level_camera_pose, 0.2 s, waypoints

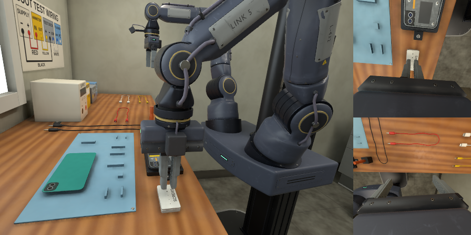R -122 15 942, 0 100 0, -32 0 95, 110. L 0 225 331, 0 100 0, 97 0 22, 8. Camera 1085, 2 27 96, 100 -7 0
R469504486500600500468500595110 L500556333500600500597500522008

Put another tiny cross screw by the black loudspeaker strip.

L500559333500600500597500522009
